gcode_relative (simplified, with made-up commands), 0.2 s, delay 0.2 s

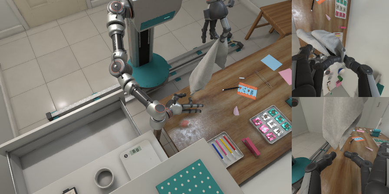R 690 -143 877, -23 96 -18, 95 26 15, 18, tips 0 -20 144, 23 99 132, 0 16 145, -23 99 132. L 664 -40 1244, 62 1 -79, 79 1 62, 0, tips 0 11 143, 23 -78 145, 0 -3 141, -23 -77 145. Base. Camera 1056 -612 1857, -43 24 -87, 48 88 1

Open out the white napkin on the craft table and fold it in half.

T1 G91 G1 X-2.2 Y10.5 Z-2.4 A1.6 B-3.3 C0.6 S25.8
T1 M100 (index) 0.0 0.7 -1.2
T1 M100 (ring) 0.0 0.1 -0.1
